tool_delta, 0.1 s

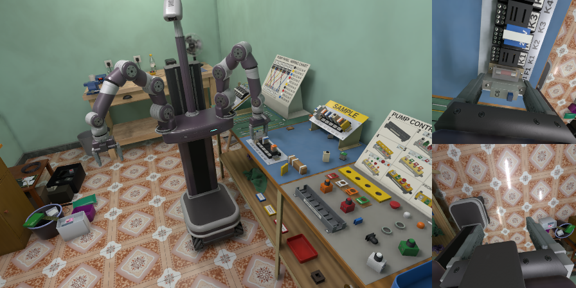R -591 637 1012, 0 100 0, -95 0 -32, 94. L 184 731 1299, 1 100 0, -95 1 -30, 79. Base. Camera 776, -5 51 86, 99 10 0

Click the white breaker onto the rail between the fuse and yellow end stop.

R500499500500500500500 L499501510500500500490 B500500500
